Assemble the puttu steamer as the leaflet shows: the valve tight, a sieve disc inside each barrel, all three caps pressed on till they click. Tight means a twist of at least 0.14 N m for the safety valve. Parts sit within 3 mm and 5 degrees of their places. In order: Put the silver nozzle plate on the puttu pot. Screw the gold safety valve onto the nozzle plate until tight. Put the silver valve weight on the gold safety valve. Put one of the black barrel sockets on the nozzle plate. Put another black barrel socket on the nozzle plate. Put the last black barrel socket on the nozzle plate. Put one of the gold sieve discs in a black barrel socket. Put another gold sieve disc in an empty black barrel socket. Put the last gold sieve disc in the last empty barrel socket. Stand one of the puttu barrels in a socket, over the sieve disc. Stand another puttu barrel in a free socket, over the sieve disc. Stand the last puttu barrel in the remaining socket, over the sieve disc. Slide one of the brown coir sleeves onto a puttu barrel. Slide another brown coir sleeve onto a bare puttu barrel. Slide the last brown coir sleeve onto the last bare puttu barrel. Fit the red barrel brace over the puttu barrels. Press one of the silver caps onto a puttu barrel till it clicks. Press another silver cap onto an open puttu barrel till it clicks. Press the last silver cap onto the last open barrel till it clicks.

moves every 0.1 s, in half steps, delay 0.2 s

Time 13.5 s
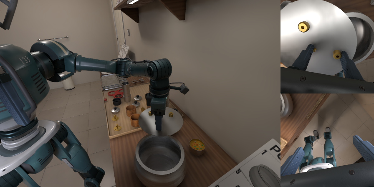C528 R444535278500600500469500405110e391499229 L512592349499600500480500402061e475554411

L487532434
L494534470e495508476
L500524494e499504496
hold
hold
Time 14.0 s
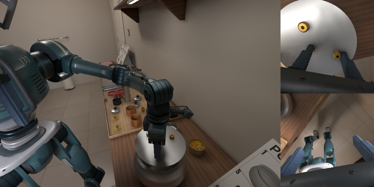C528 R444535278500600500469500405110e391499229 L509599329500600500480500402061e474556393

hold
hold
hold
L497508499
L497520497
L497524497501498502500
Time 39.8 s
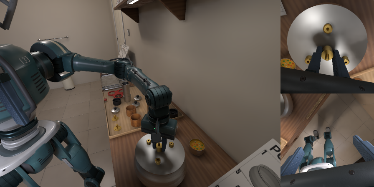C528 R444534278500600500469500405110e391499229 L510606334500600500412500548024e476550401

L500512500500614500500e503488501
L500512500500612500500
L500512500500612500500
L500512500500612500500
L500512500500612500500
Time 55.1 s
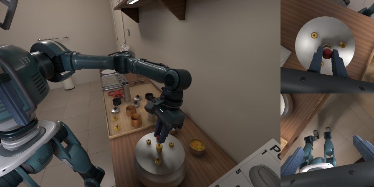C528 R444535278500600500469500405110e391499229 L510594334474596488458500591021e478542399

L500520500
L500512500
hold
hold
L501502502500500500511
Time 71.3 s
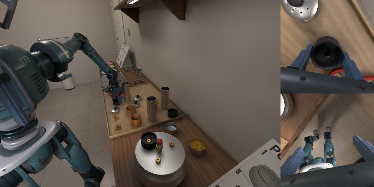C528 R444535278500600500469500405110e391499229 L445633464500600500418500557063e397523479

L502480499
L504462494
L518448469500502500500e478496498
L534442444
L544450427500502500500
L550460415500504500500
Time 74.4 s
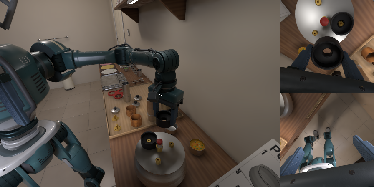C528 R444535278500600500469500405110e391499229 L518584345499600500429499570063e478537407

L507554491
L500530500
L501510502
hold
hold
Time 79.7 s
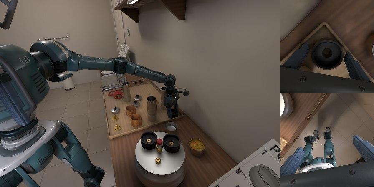C528 R444535278500600500469500405110e391499229 L542632419512599492442500418080e465556438

hold
L500500500500500500460
L500500500500500500460
L500500500500500500460
L500500500500500500460
L500500500500500500490
L500500500500500500490
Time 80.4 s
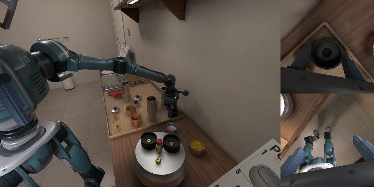C528 R444535278500600500469500405110e391499229 L542632419512599492442500418063e465556438

L500490500500500500490
L500472500
L499444496
L495416487500502500500
L490408470500506500500
L482418445501512502500
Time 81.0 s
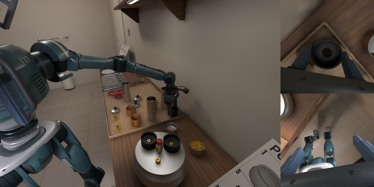C528 R444535278500600500469500405110e391499229 L541626418512599492442500418063e465554441

L473432427501516502500e508474499
L470438415500518500500e509474494
L468442414500518500500
L467446412500518500500
L466450410500518500500
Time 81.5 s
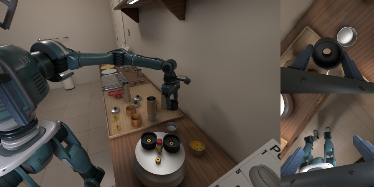C528 R444535278500600500469500405110e391499229 L536605403511599491433500425063e465546443

L468452409498518501500
L468454407499520503500
L467458406500520500500e523480456
L466464404500520500500
L464468404500520500500
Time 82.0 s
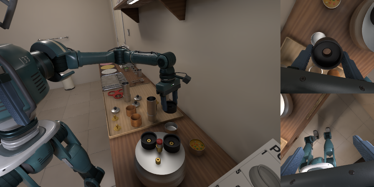C528 R444535278500600500469500405110e391499229 L528592378508599489422500438063e470543436

L463472403500520500500
L465476400500522500500
L465482402498522501500
L465486400498520501500
L463492401500520500500e509490425
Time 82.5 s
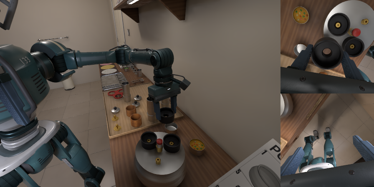C528 R444534278500600500469500405110e391499229 L519584352506599488411500454063e476539421

L463498401500520500500e505492421
L469522416500518500500e501508431
L479560442499512498500e498526456
L489576468497506499500
L495564487498504501500
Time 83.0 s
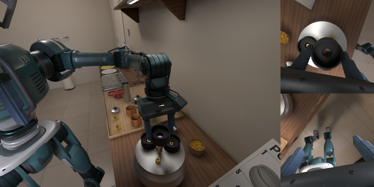C528 R444534278500600500469500405110e391499229 L510584326504599487404500471063e478539400

L499538498
L498516501
hold
hold
hold
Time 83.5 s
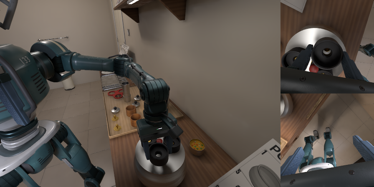C528 R444534278500600500469500405110e391499229 L508597322503599487403500475063e477545397

L500510500
L500522500
L498526501
L498524501
L500522500
L500518500
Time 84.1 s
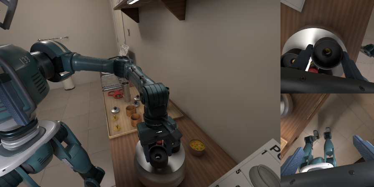C528 R444535278500600500469500405110e391499229 L508601322503599487403500475063e477547397

L500510500
hold
hold
L500502500500500500510
hold
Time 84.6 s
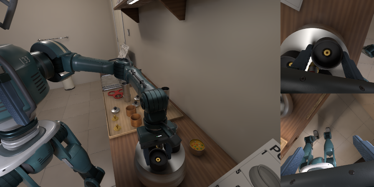C528 R444535278500600500469500405110e391499229 L508605322503599486403500475063e476549397

hold
hold
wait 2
L500480500
L497458503502498499460
L474446517503492501460
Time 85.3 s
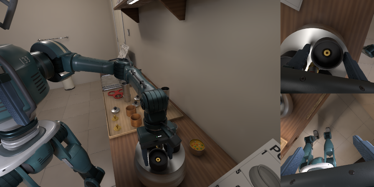C528 R444535278500600500469500405110e391499229 L508605322503599486403500475073e476549397

L447448534505486502460e505472541
L428466557508482503500
L421488572510478503500
L421506583509476505466
L428518589509474507500
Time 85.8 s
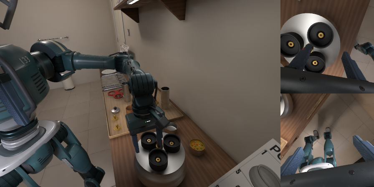C528 R444535278500600500469500405110e391499229 L498593328504599490406500466064e477544405

L433528591509474507500
L437534592509476507500
L443538594509476507500e473508578
L447542594509476507500
L449546593509476505500
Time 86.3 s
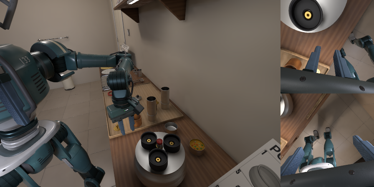C528 R444535278500600500469500405110e391499229 L479598351501600498416500446030e473547426

L453550592507478506500
L454550591507478508500
L457552592507478508500
L460552589507480506500
L463550586505480507500
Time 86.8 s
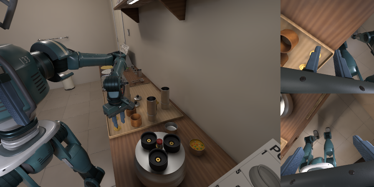C528 R444535278500600500469500405110e391499229 L465611376495600505430500429030e462549447

L469540568505484507500
L480528547504488505500
L490516523
hold
hold
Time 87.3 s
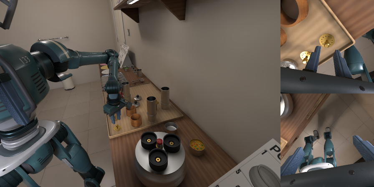C528 R444534278500600500469500405110e391499229 L456622395489599508442500419030e448549461

hold
L501518497
L500538496
L500544496
L499536498
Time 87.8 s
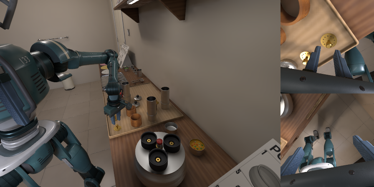C528 R444535278500600500469500405110e391499229 L456626396488599508442500418030e448549462

L499520498
hold
L500500500
hold
L500500500500500500470
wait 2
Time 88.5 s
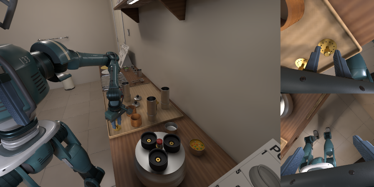C528 R444535278500600500469500405110e391499229 L456632396488599509442500418030e449552460

hold
hold
hold
L500498500
L501482502
L503458501
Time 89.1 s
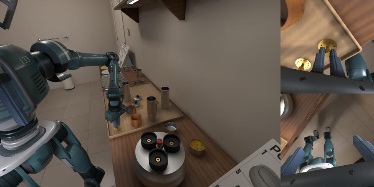C528 R444535278500600500469500405110e391499229 L456632396488599509442500418013e449552460

L507428495e501470508
L512408487e509466501
L526410468
L542422449
L554432436
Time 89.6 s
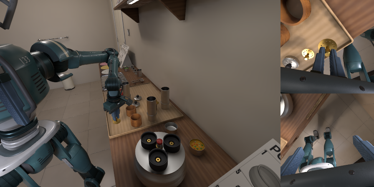C528 R444534278500600500469500405110e391499229 L458615394489599508442500418013e449547461

L557436432
L560442429
L561448426
L562458424e549484422
L565464420
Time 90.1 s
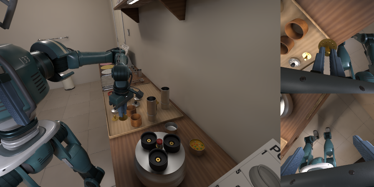C528 R444535278500600500469500405110e391499229 L473598376488599508443500418013e463545447

L566474418
L568484417
L568494417
L565502420
L553508438
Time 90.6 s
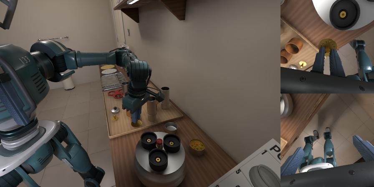C528 R444534278500600500469500405110e391499229 L491590355487599508442499418013e474542424

L537510457
L520506479
hold
hold
hold
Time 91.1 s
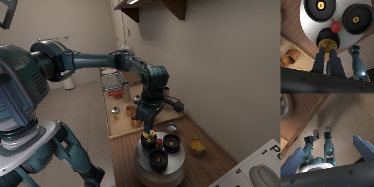C528 R444535278500600500469500405110e391499229 L501591343488599508442499418013e477542406

L498514501
L497526499
L497530499
L500526500
L500524500
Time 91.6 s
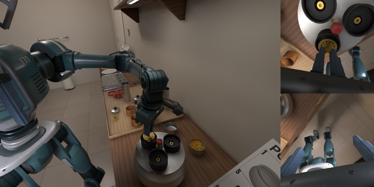C528 R444535278500600500469500405110e391499229 L501595343488599508442500418013e477543407

L500520500
L500512500
hold
L500502500
hold
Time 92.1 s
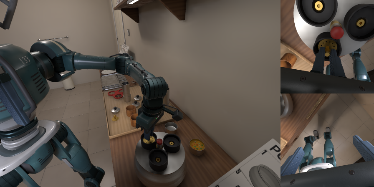C528 R444534278500600500469500405110e391499229 L501600343488599508443500418013e477546406

L500502500502500499510
hold
L500502500500500500500
L500500500
hold
hold
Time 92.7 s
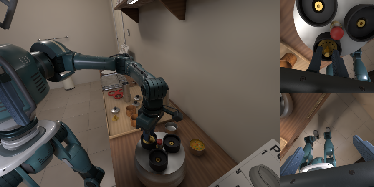C528 R444535278500600500469500405110e391499229 L501600343488599509443500418023e477546406

L500480500e503482501
L500460506500500500507
L501456540499502498500
L501468577499504498500
L502480603497504497500
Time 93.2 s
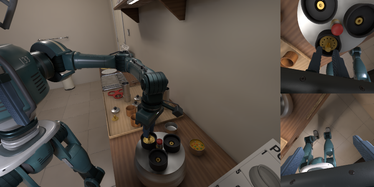C528 R444535278500600500469500405110e391499229 L501595344488599508442500418028e477543407

L500490610497504497500
L501494611499504498500
L503496611499506498500
L506498612497506499500e456488591
L507500609497504499500
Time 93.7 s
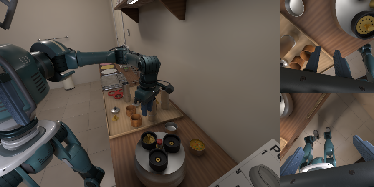C528 R444535278500600500469500405110e391499229 L501590372492599507439500421030e472541431

L509502608499504498500
L509504608499504498500
L513506609499504496500
L515510608497506497500
L517514607497506499500
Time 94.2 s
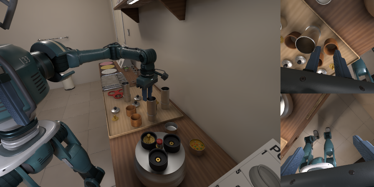C528 R444535278500600500469500405110e391499229 L502591401494600504436500423030e458539453

L519518607499504498500
L524522604499504496500
L528528603497504497500
L532534601497504497500
L536540596499504496500
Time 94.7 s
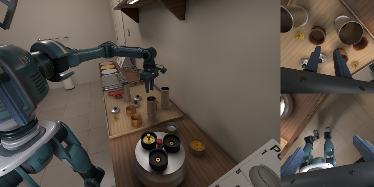C528 R444535278500600500469500405110e391499229 L507595430497600502432500427030e445539465

L540548590499504496500
L542556578499504498500e515510488
L532578554499504498500e523516482
L522592528e524522480
L509584512
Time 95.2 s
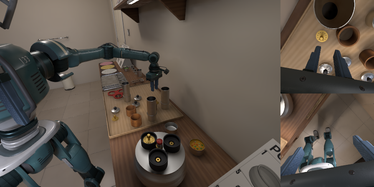C528 R444534278500600500469500405110e391499229 L517608455499600500429500429030e444540466

L503558501
L499530498
hold
hold
hold
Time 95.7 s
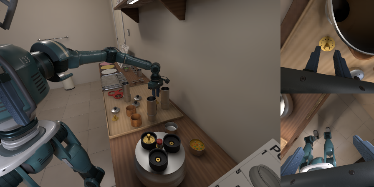C528 R444534278500600500469500405110e391499229 L518624457500600500429500430030e448545462

L501516502
L499534503
L499540503
L500532500
L499518498
hold
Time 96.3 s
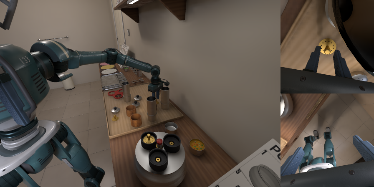C528 R444535278500600500469500405110e391499229 L518629458500600500429500430030e449547461

hold
hold
L501500502500500500470
hold
hold
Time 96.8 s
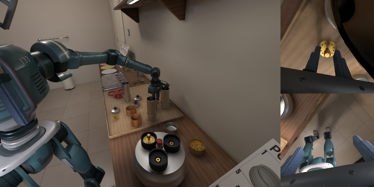C528 R444535278500600500469500405110e391499229 L518632457500600500429500430029e449548461

hold
hold
hold
L499490498
L499472498
L499444498
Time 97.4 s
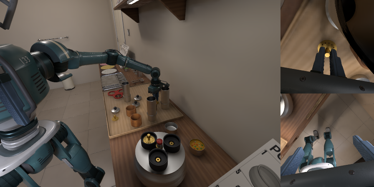C528 R444535278500600500469500405110e391499229 L518632458500600500429500430013e449548461

L499416492
L494402479
L484406461
L480414444
L482422432
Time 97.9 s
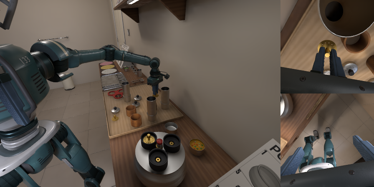C528 R444535278500600500469500405110e391499229 L517613454500600500429500430013e446543465

L484428422
L486436415e514486492
L488446410
L491452407500500500500
L495460401
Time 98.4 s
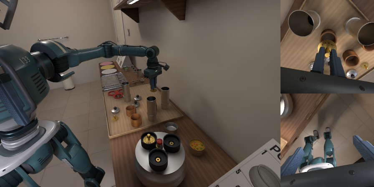C528 R444535278500600500469500405110e391499229 L513595436500600500429500430013e445538466

L500468397
L502476396
L504482395
L505490395e552494441
L507496394
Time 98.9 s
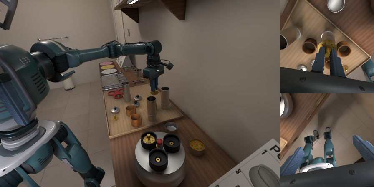C528 R444535278500600500469500405110e391499229 L512584407500600500429500430013e455538457

L511500392
L511504392
L512508394
L514512393
L516516395
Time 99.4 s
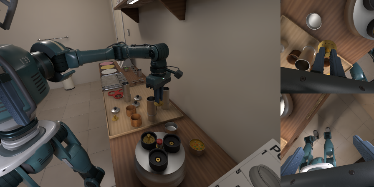C528 R444535278500600500469500405110e391499229 L515584378500600500429500430013e469538438

L517520396
L515522397e520500404
L515522402
L516518416
L513516435
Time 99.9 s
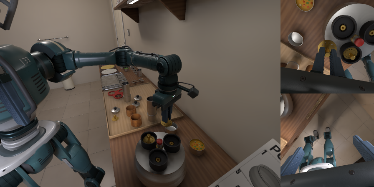C528 R444535278500600500469500405110e391499229 L520589350499600500429500430013e477539413

L508512460
hold
hold
hold
L500500500
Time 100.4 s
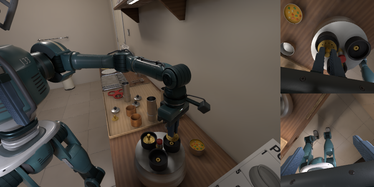C528 R444535278500600500469500405110e391500229 L523592338500600500429500430013e478540398

L500506500
L498518501
L498528501
L498528501
L500524500
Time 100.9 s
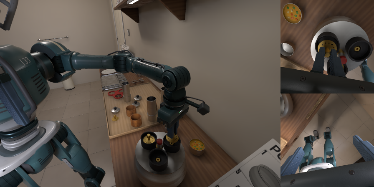C528 R444535278500600500469500405110e391500229 L522595338500600500429500430013e478541398

L500522500
L500516500
L500506500
L500502500
hold
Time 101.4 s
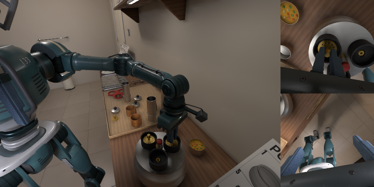C528 R444535278500600500469500405110e391500229 L522600339500600500429500430013e477544398

hold
L500502500500500500510
L500502500500500500509
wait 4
L500480500
L497460503500498500508
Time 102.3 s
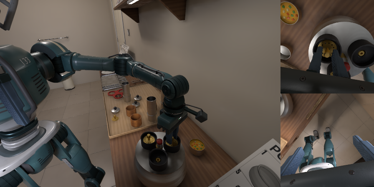C528 R444535278500600500469500405110e391500229 L522600339500600500429500430022e477545398

L481450523500492500500
L461456548503486501500e499482569
L443480568503480503500e495490590
L431508577501476504500
L427526583502476506500
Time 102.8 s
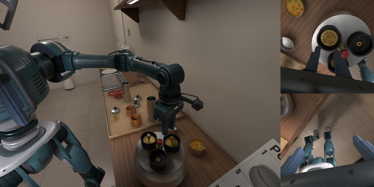C528 R444534278500600500469500405110e391499229 L518591343500600501433500426030e478541405

L429524582502476506500
L427524583504474505500
L427524581504474505500
L427524581502476506500
L427524581502476506500
